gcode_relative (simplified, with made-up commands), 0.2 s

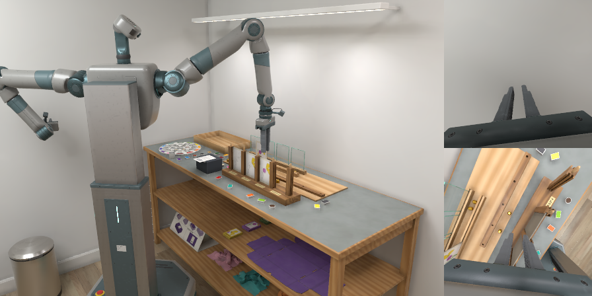R 207 -654 200, -1 0 -100, -91 42 1, 26. L 362 652 294, 87 50 4, 50 -87 -1, 22. Base. Camera -1623 -722 774, 94 15 -30, 15 -99 -2

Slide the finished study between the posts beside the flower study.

T1 G91 G1 X17.4 Y1.7 Z-1.5 A0.0 B0.2 C8.5 S25.8
T2 G91 G1 X-0.3 Y-0.1 Z0.2
